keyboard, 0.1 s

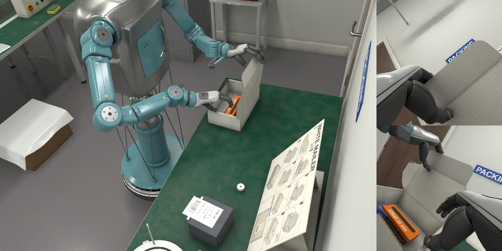R 41 975 1107, 51 84 20, 86 -50 -11, 56, tips 16 13 124, 21 84 126, 4 84 125. L 199 844 1200, 72 51 -48, -43 86 27, 42, tips 15 -17 124, 21 -75 125, 4 -73 126. Base. Camera 1880, -7 69 72, 99 10 0

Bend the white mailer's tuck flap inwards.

R> z6 L> d1 f1 k2 l3 x15
